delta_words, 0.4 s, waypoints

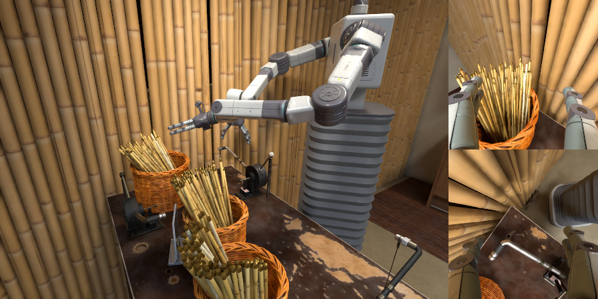R 58 422 1257, 3 98 21, 94 4 -32, 126, tips 0 -75 145, 12 73 147, -12 74 147. L -188 295 1047, -87 35 34, 39 8 92, 126, tips 0 75 146, 12 -74 147, -12 -74 147. Camera 625, 0 36 93, 100 1 0

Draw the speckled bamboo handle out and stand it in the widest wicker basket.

R up 1 near 1 tipleft 1t500500500i500500500m500500500 L left 2 down 2t500500500i500500500m500500500
